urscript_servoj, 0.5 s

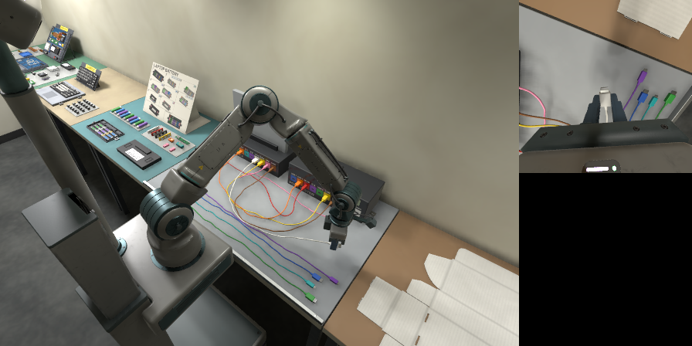R joints 10 50 -48 105 50 48 -17, 418 -352 77, -1 0 -100, -92 -40 1, 19. Torso joints 543. Base. Camera -180 -532 890, 58 49 -66, 64 -77 -1
servoj([0.1697, 0.8773, -0.8351, 1.8400, 0.8640, 0.8386, -0.2935])
rq_move(211)
set_torso([0.543])
set_base([0.000, 0.000, 0.0000])

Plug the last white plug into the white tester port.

servoj([0.1747, 0.8934, -0.7657, 1.6834, 0.7576, 0.8906, -0.4898])
rq_move(255)
set_base([0.000, 0.000, 0.0004])
